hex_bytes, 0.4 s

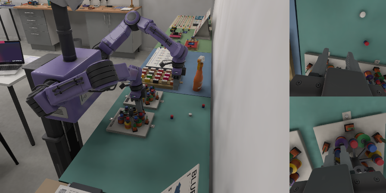R -30 654 927, 14 99 -4, -27 0 -96, 15. L 178 586 1054, 0 100 0, -27 0 -96, 44. Base. Camera 732, 0 53 85, 100 1 0

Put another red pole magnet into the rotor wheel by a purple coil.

80E8007BD800800800AE380C7F6802800800800A67800800800
